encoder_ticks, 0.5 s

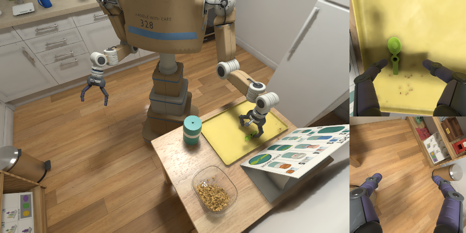R joints -13 -6 3 125 28 -70 38, 379 -339 96, 61 -13 -78, 19 -93 31, 106, tips 0 -62 146, 0 61 147. L joints 19 13 38 79 -6 -101 19, 342 532 31, 0 0 -100, -59 -80 0, 69, tips 0 36 136, 0 -49 147. Torso joints 541. Base. Camera 871 262 805, -56 -15 -82, -23 97 -2
1906,1984,2079,3468,2361,1247,2480,106,0,-62,146,0,61,147,2259,2197,2482,2945,1985,901,2265,69,0,36,136,0,-49,147,541,0,0,2048

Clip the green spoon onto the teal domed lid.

1905,1983,2079,3469,2360,1247,2480,106,0,-61,146,0,61,147,2293,2228,2479,2878,1984,924,2259,62,0,29,130,0,-50,147,541,0,0,2048
